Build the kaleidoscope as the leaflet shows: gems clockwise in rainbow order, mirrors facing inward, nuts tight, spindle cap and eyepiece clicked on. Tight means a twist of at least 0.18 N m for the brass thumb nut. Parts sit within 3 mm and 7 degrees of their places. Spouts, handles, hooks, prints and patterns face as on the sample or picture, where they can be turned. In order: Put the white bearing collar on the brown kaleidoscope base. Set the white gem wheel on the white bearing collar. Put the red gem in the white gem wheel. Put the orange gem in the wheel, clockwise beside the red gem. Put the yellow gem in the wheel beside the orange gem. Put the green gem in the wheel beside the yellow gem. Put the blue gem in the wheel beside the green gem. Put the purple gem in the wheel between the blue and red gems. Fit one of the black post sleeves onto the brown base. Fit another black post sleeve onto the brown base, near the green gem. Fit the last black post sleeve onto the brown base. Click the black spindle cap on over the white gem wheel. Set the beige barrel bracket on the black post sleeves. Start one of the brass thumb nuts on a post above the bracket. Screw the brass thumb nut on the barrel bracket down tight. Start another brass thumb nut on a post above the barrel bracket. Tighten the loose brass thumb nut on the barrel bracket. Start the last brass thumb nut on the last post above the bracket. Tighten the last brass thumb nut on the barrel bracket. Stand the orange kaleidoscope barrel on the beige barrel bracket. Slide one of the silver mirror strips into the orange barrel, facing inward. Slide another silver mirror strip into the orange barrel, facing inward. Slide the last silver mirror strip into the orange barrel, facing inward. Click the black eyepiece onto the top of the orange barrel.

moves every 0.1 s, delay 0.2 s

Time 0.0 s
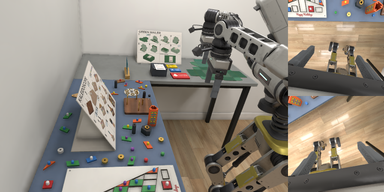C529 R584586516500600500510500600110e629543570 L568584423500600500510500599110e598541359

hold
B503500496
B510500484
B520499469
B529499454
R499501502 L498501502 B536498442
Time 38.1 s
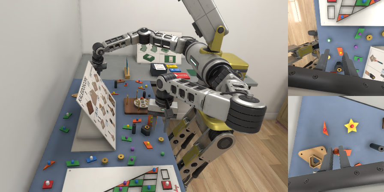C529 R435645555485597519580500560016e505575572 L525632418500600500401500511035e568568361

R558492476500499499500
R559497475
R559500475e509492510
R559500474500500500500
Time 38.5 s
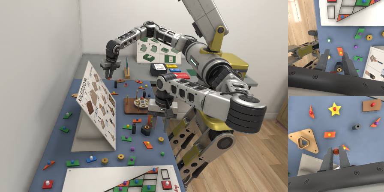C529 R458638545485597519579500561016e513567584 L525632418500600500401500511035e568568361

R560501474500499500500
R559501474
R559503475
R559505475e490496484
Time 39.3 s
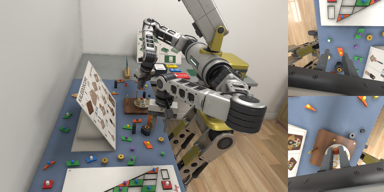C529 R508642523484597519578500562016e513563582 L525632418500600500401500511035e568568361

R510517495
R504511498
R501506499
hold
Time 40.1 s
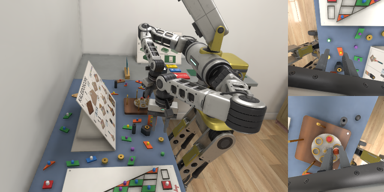C529 R516651519485597519578500562016e506569573 L525632418500600500401500511035e569568361

R500510500
R501507500
R500505500
R500503500
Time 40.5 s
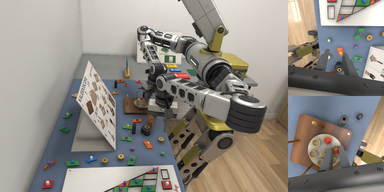C529 R516656519485597519578500562016e505573572 L525632418500600500401500511035e569568361

R500501500
hold
hold
R500500500500500500510
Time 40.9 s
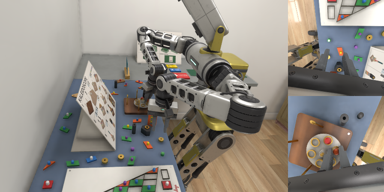C529 R517657520485597519578500562016e505574572 L525632418500600500401500511035e569568361

R500500500500500500506
hold
hold
R500495500
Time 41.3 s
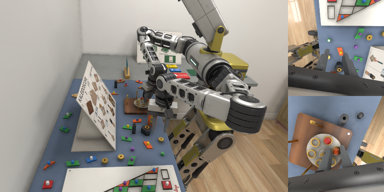C529 R517657520485597519578500562022e505574572 L525632418500600500401500511035e569568361

R500486500
R497481509499500499500
R492482525498500498500
R487488541497501497503e537490557
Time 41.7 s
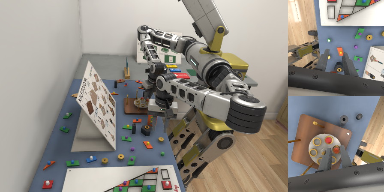C529 R516653520485597519578500563022e506572572 L525632418500600500401500511035e569568361

R487496551496501496500e551499565
R489501556495501496500e564510565
R493503558495501496500e572521557
R498505558495501496504e577531547
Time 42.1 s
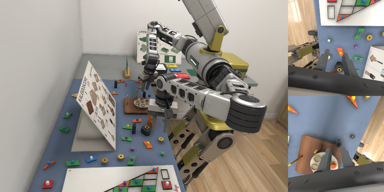C529 R512649538490599513579500562025e521568594 L525632418500600500401500511035e568568361

R504506559495501496500
R509508558496501496500
R512509552496500496500
R511511542497500497500
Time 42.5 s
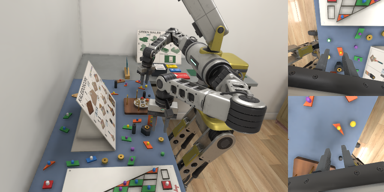C529 R512651563496600505580500560029e555580614 L525632418500600500401500511035e569568361

R508511528498501498500
R504510515
R502508507
hold
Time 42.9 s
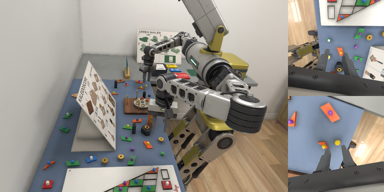C529 R516656579500600500580500559029e576585617 L525632418500600500401500511035e569568361

R500502501
hold
R500500500
hold
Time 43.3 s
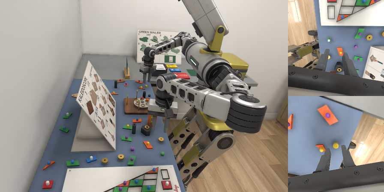C529 R517658580500600500580500560029e577586617 L525632418500600500401500511035e569568361

R500503500
R499511500
R499516500
R500516500
R501512500
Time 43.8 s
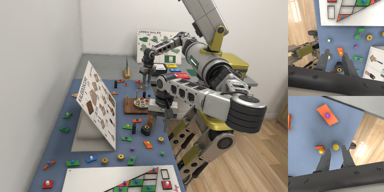C529 R516661580500600501580500560029e576585617 L525632418500600500401500511035e568568361

R500508500
R500504500
hold
R500500500
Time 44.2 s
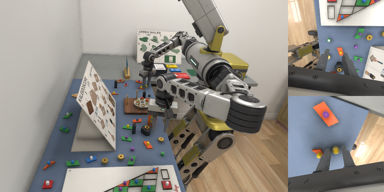C529 R517665580500600501580500560029e573584617 L525632418500600500401500511035e568568361

R500500500500500500483
hold
hold
hold
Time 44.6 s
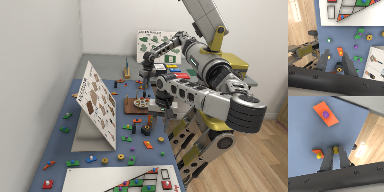C529 R517665580500600501580500560016e573584617 L525632418500600500401500511035e568568361

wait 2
R500491500
R500482498
R500478486
R499478473500499500500
R499481459
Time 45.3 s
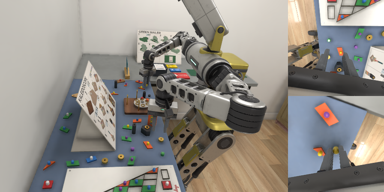C529 R517662580500600500580500559016e575585617 L525632418500600500401500511035e568568361

R499485448499499500500
R500489443
R501490443499499499500
R502491443
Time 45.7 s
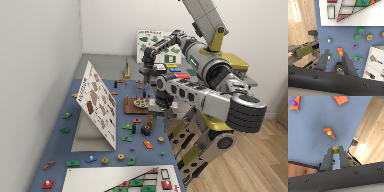C529 R516653563500600501580500561016e563582616 L525632418500600500401500511035e568568361

R502492443500499500500e435487467
R503494443e436486457
R504495443499499500500e443490452
R504497447e453495451
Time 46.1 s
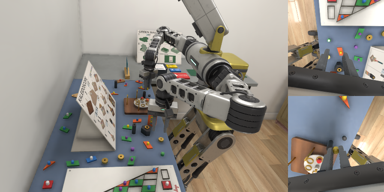C529 R516650539500600501579499562016e535577606 L525632418500600500401500511035e568568361

R504500454e463498454
R503503467
R502506479499499500500
R500506490
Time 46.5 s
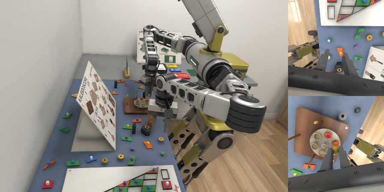C529 R518648516500600500578500562016e513574585 L525632418500600500401500511035e568568361

R500505496
hold
hold
hold
